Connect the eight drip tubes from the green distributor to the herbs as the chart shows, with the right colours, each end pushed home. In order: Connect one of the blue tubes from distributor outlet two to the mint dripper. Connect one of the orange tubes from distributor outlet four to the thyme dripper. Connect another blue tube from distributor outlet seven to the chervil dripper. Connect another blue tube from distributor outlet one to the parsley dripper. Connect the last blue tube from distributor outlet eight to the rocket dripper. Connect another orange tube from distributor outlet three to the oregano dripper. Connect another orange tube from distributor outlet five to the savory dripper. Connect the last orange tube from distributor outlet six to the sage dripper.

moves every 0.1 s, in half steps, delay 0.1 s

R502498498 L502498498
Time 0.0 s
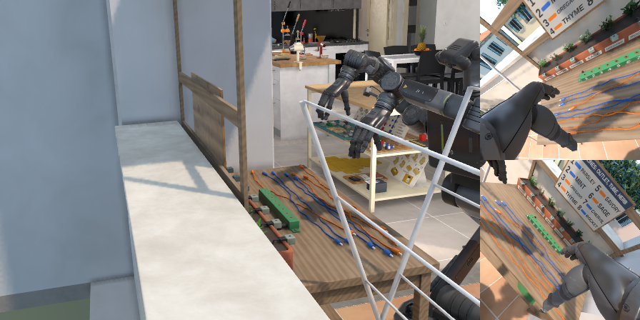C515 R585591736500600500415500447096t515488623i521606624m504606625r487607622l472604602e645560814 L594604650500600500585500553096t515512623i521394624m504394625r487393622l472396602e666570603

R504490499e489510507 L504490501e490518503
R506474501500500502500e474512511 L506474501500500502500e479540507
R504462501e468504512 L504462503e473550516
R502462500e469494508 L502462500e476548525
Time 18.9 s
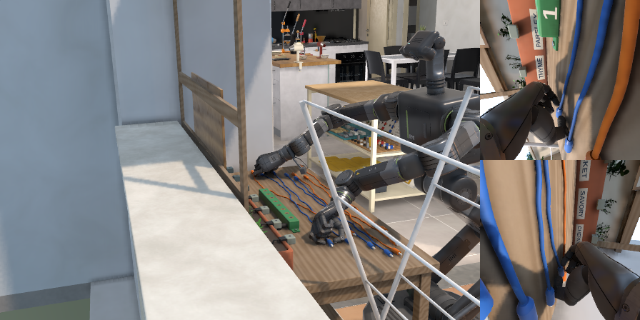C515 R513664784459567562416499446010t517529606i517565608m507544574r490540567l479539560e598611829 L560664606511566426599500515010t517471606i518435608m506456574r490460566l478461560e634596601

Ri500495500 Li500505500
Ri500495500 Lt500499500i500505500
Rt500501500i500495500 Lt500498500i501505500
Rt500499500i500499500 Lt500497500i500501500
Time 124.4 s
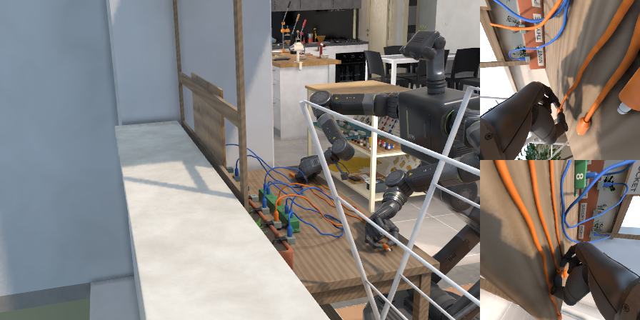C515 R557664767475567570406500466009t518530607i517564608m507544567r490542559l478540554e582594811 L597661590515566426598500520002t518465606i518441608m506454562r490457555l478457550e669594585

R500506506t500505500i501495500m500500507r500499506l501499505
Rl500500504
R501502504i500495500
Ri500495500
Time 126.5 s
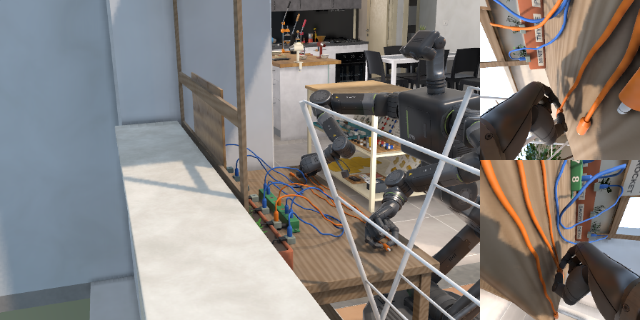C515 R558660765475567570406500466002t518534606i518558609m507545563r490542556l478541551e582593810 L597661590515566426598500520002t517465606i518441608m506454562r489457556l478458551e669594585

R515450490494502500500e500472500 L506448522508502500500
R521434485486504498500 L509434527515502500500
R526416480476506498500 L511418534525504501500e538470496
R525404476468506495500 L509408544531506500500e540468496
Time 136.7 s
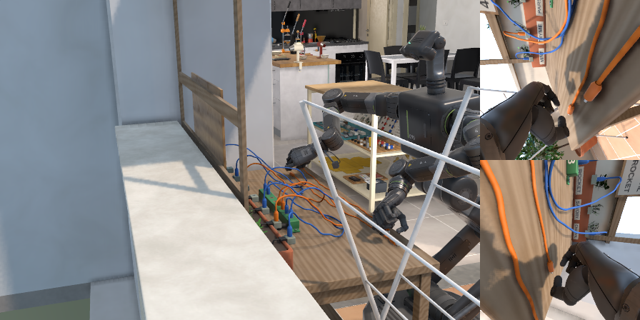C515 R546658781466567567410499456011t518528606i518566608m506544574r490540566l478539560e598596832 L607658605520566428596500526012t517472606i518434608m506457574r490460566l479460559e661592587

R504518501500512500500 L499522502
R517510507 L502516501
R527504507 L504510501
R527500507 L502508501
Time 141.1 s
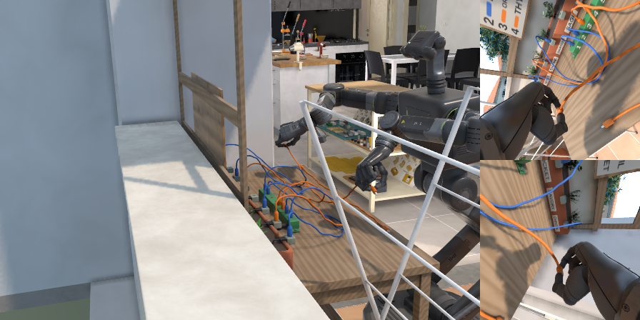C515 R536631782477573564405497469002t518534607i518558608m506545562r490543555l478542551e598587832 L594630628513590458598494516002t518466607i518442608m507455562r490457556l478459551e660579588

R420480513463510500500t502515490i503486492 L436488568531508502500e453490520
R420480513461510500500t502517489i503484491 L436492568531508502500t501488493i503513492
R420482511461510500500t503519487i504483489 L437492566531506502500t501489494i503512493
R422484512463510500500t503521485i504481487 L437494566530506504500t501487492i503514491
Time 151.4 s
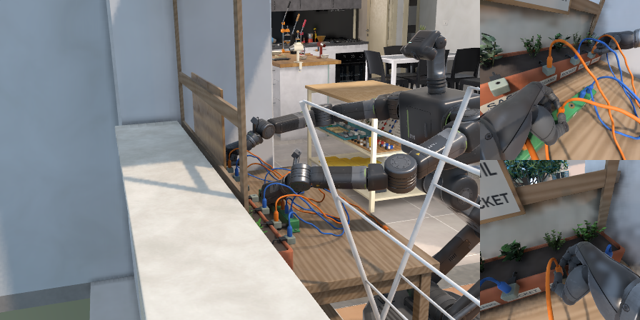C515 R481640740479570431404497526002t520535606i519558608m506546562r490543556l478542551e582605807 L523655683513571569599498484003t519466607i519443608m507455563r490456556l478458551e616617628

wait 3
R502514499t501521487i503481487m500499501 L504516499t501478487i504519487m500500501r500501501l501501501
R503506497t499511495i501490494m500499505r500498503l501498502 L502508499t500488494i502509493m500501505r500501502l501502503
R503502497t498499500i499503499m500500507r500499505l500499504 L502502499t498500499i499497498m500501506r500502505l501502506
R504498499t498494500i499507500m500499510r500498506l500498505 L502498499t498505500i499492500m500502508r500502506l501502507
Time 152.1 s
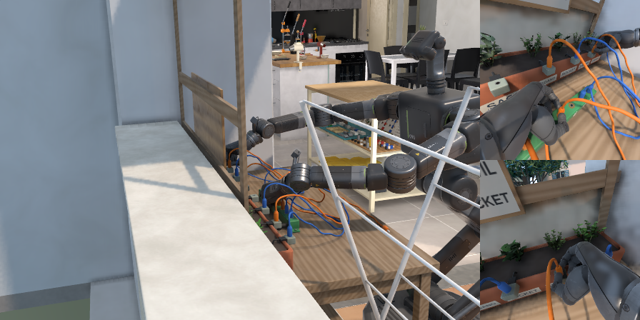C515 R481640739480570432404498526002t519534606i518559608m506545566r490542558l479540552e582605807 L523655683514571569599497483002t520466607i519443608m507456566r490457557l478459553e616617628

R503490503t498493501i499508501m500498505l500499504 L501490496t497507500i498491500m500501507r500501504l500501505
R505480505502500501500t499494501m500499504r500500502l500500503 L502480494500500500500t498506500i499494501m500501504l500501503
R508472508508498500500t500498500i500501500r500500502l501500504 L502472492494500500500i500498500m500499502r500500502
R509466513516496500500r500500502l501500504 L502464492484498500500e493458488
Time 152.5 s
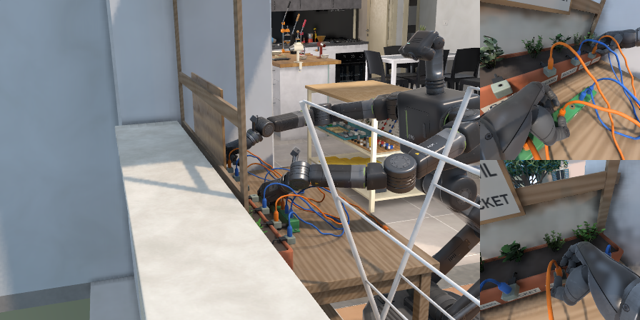C515 R481639740480571433404498526012t517528607i517567608m506543573r490541563l478540557e582604808 L523653682514572568599496484013t517473606i517434607m507457573r490459563l479461559e616616627

R513456520527492501500r500500502l501500504e496460505 L501448488473496499500i500501500r500500502
R523450531535490499500r500500502 L503432482465494499500t500499500r500500502
R544450545539490500500l500500499 L513414476463492500500t501498500
R563466557540490498500 L525408468461492500500r500501501
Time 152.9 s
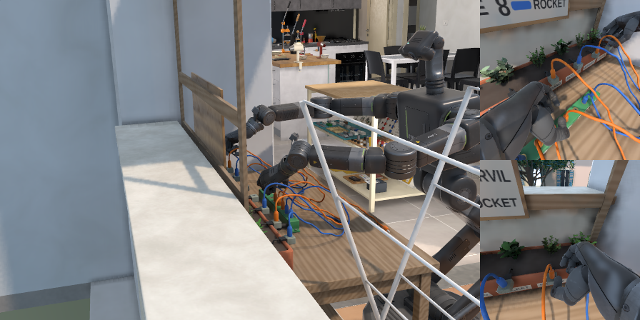C515 R484630746483583447402493520012t517528606i518566608m506543574r490541566l479539562e582597811 L522642679513584553599492488013t517473606i517434607m507456574r490459565l479461559e615604624

R576484562540490498500 L551422456461492500500
R581498559540490498500 L576448450461494498500
R586510559540490498500e541484555 L593482447461494498500e549446441
R585512554540490498500e542484551 L597502448461494498500
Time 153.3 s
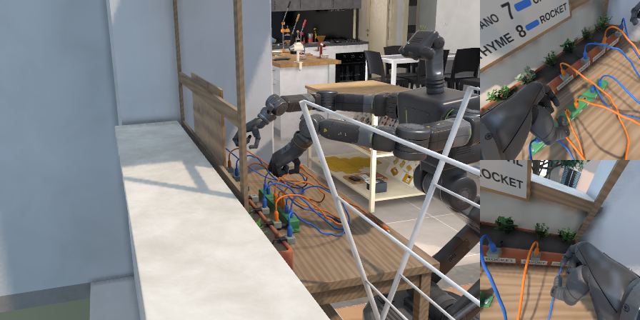C515 R500628760486595471401489511012t517528606i518566608m506543574r490540566l479539560e589592822 L534629669511595529599490496012t518472606i517434607m507456574r490460566l479461559e620589615

R586514559540490498500 L603512449461492498500
R584516556540490498500 L602514453462494496500
R584516558540490498500 L604516454462494496500
R584516556540490498500 L602516453462494496500
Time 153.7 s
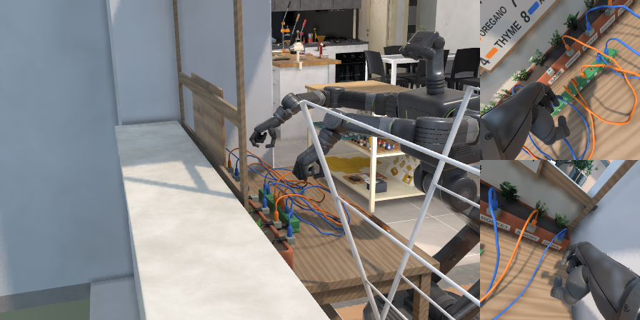C515 R517632773487599498401487501012t517528606i518566608m506543574r490540566l479539560e599590833 L554631658511599502599489504012t518472606i517434607m507456574r490460566l479461559e631581604

R584514556540490498500 L602516451461494498500e537480477
R586514559540490498500 L602516451459492497500e534476480
R584518558540490498500 L602518453459492497500
R582526556540490498500 L599522455462494496500
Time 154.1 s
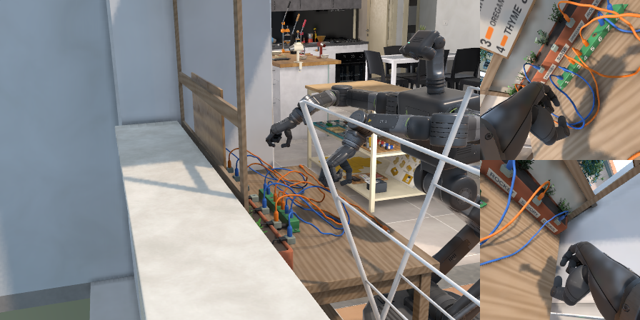C515 R534635786487596524401488491012t517528606i518566608m506543574r490540566l479539560e609590841 L574634647512596476599491513012t518472606i517434607m507456574r490460566l479461559e639577598

R579538553542490499500 L598534454460494495500
R573546551540492498500 L591546454460492495500
R568558548540492498500 L584562459460492495500
R561566543540490498500 L575570462460492495500e473530509
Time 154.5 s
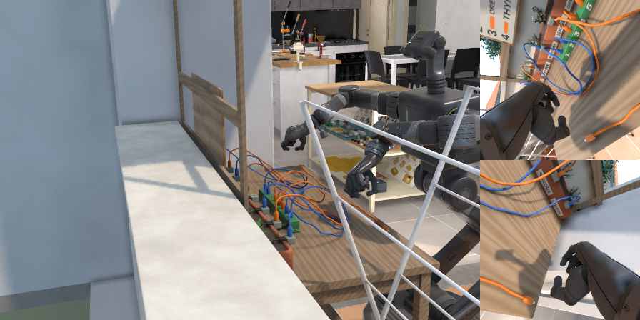C515 R549643798485586549402493482012t517528606i518566608m506543574r490540566l479539560e618592846 L594641637515586451598495520012t518472606i517434607m507456574r490460566l479461559e643577596

R547562533540490498500 L560568471460494495500e454534525
R535550524537492500500 L541558478463494498500
R523538515527494499500 L527544485473494499500
R516524509515496498500 L517528490484496498500
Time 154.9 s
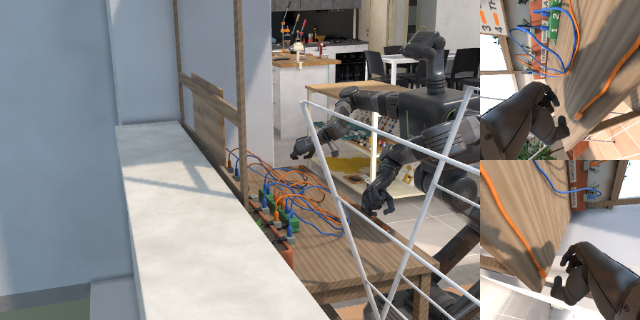C515 R558654805481570569403499474012t517528606i518566608m506543574r490540566l479539560e621595847 L605654631518571432597500525012t518472606i517434607m507456574r490460566l479461559e636584599

R509510505506498500500 L512514495
hold
hold
L501498498
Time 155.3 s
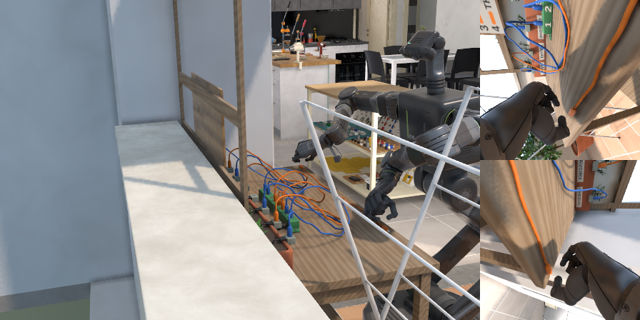C515 R559656806480567572404500473012t517528606i518566608m506543574r490540566l479539560e620596847 L606656630520567429596500527012t518472606i517434607m507456574r490460566l479461559e633588601

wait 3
R500500500 L501500498
L501502498
hold
hold
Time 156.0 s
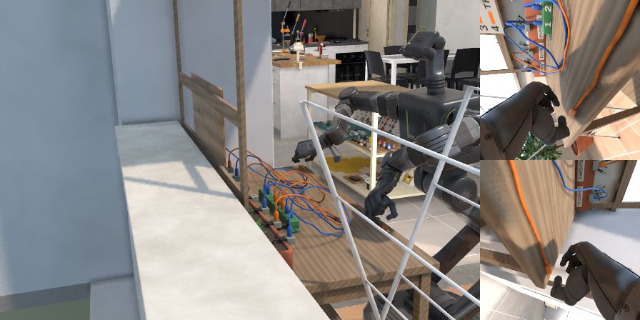C515 R559657807480567572404500473012t517528606i518566608m506543574r490540566l479539560e620596847 L606657629520567429596500527012t518472606i517434607m507456574r490460566l479461559e633588601

hold
R497510503502506501500 L507510496499512502500
R496520507502512501500 L514522495498520501500
R496526505e478506488 L512528495498516499500
R499524502e486500492 L505526497500508500500
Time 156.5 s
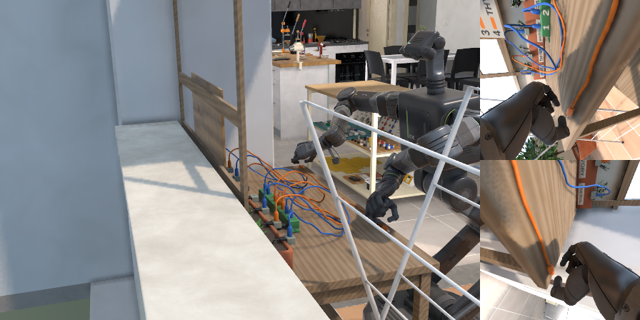C515 R559659807483566573403500477012t517528606i518566608m506543574r490540566l479539560e618597846 L607659629515567427598500520012t518472606i517434607m507456574r490460566l479461559e634589600

R500518500 L502520499
R502514499 L502516501
R502510499 L502512501
R501506498 L501506498
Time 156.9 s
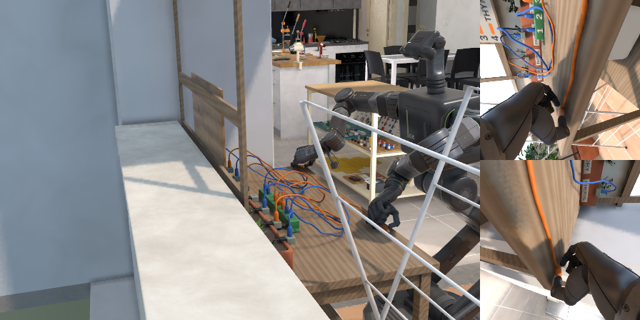C515 R558663808484566573402500478012t517528606i518566608m506543574r490540566l479539560e616597845 L608663629512566426599500516012t518472606i517434607m507456574r490460566l479461559e634591600

L501502498
Rt500501500
Rt501503500i500497500 Lt500498500i500502500
Rt500505500i500495500 Lt501496500i501505500
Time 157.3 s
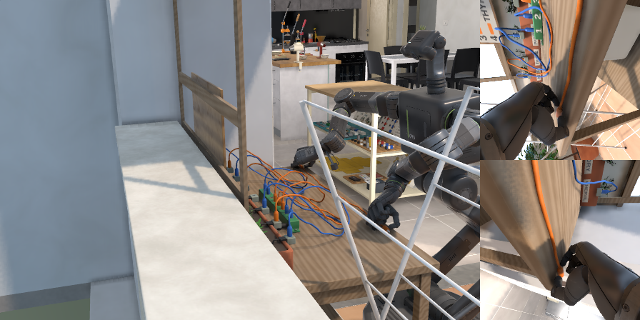C515 R558664808484566573402500478011t517528606i518566608m506543574r490540566l479539560e616597845 L608664629512567426599500516011t517472606i517435607m507456574r490460566l479461559e634592601

hold
Ri501495500 Lt501497500i501505500
Ri501495500 Li500505500
Rt501502500i501495500 Lt500498500
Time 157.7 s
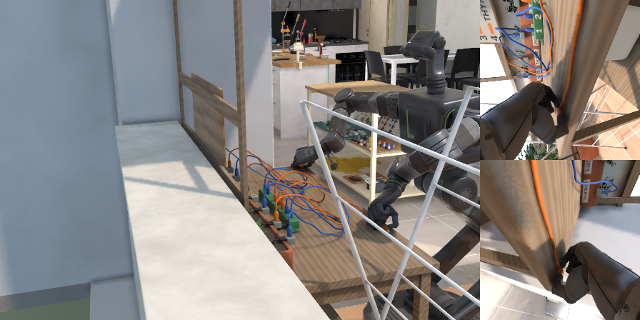C515 R558664808484566573402500478004t517533606i518561608m506543574r490540566l479539560e615597845 L607664629512567426599501516005t517468606i518439608m507456574r490460566l479461559e634592601

Rt501502500i501495500 Lt500498500i500505500
Rt500499500i500499500 Lt500499500i500501500
Rt501507496i501492495m500500499r500500498l500500498 Lt501494497i501507496m500500499r500500499l500499499
Rt502516491i503485490m500500497r500500497l500500497 Lt502485492i503515491m500500497r500500497l501500498
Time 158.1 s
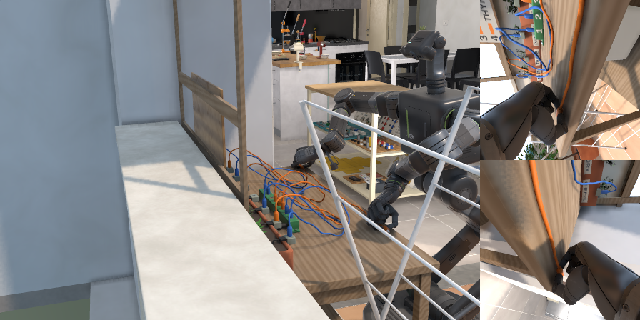C515 R558664808483566573402500478003t517533606i518559608m506543574r490540566l479539560e615597845 L607664629512567426599501516003t517467606i518441608m507456574r490460566l479461559e634592601

Rt503521487i505480486m500500497 Lt503480488i504520487l501500497
R505496497m500500497r500500497l501501497 L502496501m500500497r500500497l501499497
R504490495t503521487i505479486m500500497r500500497 L503490505t503479487i504521486m500500497r500500497l501500497
R505480491m500500497r500500497l501501498 L500482508m500500497r500500497l500500498
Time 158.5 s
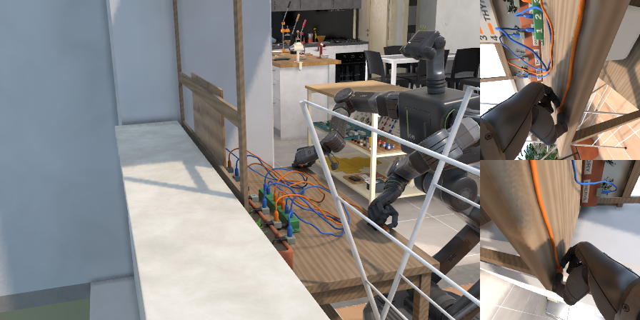C515 R559664807484566573402500478001t518534606i518559608m506543570r490540562l479540556e616597845 L607664629512567426599500516002t518466606i519442608m507456570r490460562l479460556e634592601

R503476488t502518489i504482488m500500497r500500497l500500498 L499478510t502482489i503518488m500500497r500500497l500500498e490486508
R505482491t501514492i503486491m500500497l500500498 L500484506t502486492i503514491m500500497r500500497l500500498
Rt501510494i502490494m500500497r500501497l500500498 Lt501490495i502511494m500500497l500499498
Rm500500497l500501498 Lm500500497r500499498l500499498
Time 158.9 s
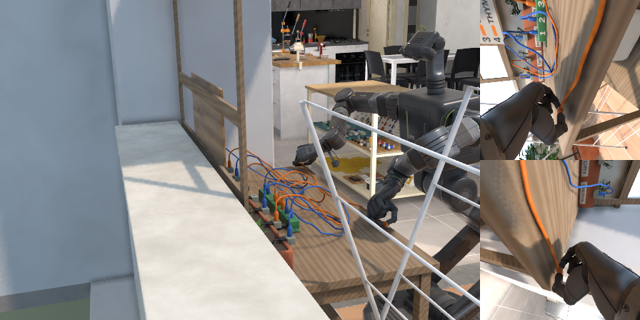C515 R559661806484566573402500478001t518534607i519558608m506543566r491540559l479540553e615597845 L607661631512567426599500516002t518466606i518442608m507456566r490460559l479461553e633590601

Rr499501498l500501498 Lm500500497
Rm500501498r499501499
R501490496 L501492502m500499499r499499499l500499499
R503476490 L500478506
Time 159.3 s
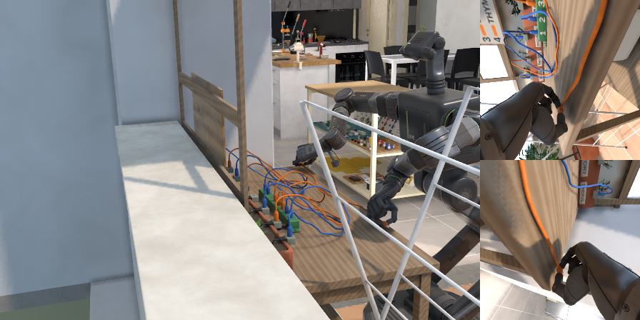C515 R559660806484566573402500478002t518534606i518558608m506544563r490542557l478541551e615597845 L607661631512567426599500516002t518466606i519442608m507456563r491459557l479459551e633590601

R504458485496500499500m500501500r500501499 L497460510504498501500
R508442479491498495500 L497446512509498505500r500498499
R508424471484496491500 L498430516516496509500
R510410463478494490500 L495416519524494511500e533436484
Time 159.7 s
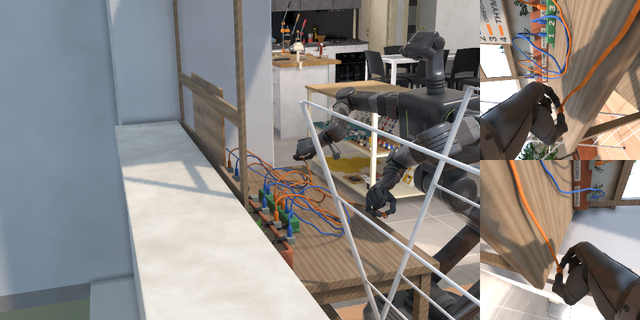C515 R560652802485570570403501477002t518534606i518558608m506545563r490542556l478541551e616596845 L606652633511570429598501517002t517466606i519442608m507455563r490458556l478459551e634586601

R507406452473492486500 L485408523528492512500e534420491
R502410440471492486500 L481406526530492512500t502488493i502513492
R493426426471492486500t501511494i503488493 L468414525532494513500t502490495i501511494e543430495
R485446411471492486500t500510494i502489493r500501500 L451428522532494513500e534444499
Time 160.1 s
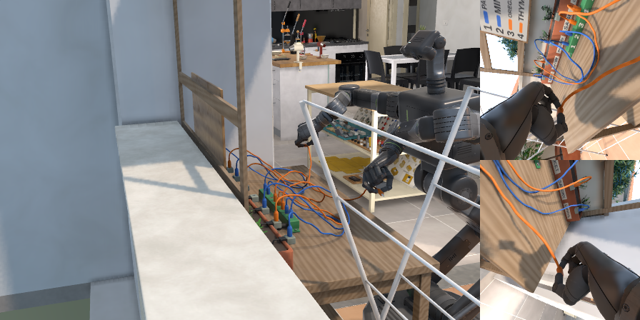C515 R561634792488583555404505471002t518534606i519558608m506545563r490543556l478541551e618591846 L603634639508583445597506523002t518466606i518442608m507455563r490457556l478459551e641573598

R477464401471492486500t500509495i500490494 L428444520530494512500t501489494i502511493e516468502
R472478397471492486500e435478455 L414464520530494512500e498498501
R470490398471492484500 L407480516530494512500
R470490398471492486500 L405488514531492515500t501486492i503513491
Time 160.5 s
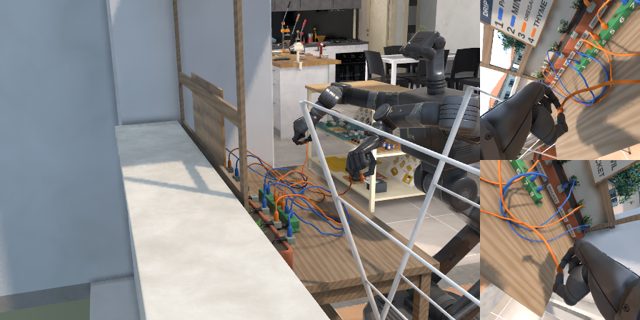C515 R556628771494593536407508464002t517534606i518558608m506545563r490543556l478541551e606587839 L588625644503593464595508529002t518466606i518442608m507455563r490457556l478459551e645566598

R472492397471492486500t502512494i503487492 L405492514531492515500t502484491i504515490
R472490397470492488500t502514492i503485490 L405494514531494515500t502482489i504517488
R472492397470492488500t502512494i503487492 L405494514531494515500t502480487i504519486
R472492397468492487500t502514492i503485490e458500449 L405492514529494514500t503478486i505521485
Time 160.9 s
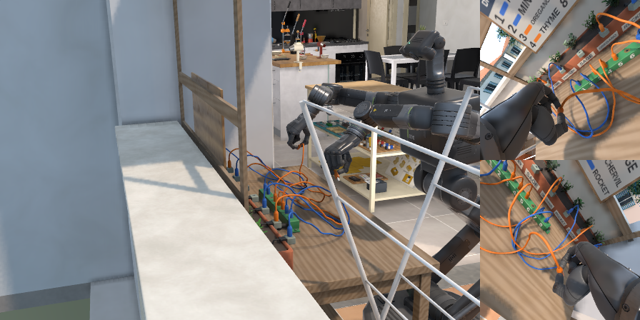C515 R550627749503599517410510457002t517534606i519558608m506545563r490543556l478541551e595586828 L568623648495599485593510536002t518466606i518442608m507455563r490457556l478459551e641570599

R470492398469492485500t503516491i503484489 L405492514529492514500
R467492402470492488500t503519489i504482487 L407494514529492516500
R463496401470492488500t503521487i504480485 L405496514531492517500e468524520
R458500404470492488500t503522486 L405496514531494515500e467524522
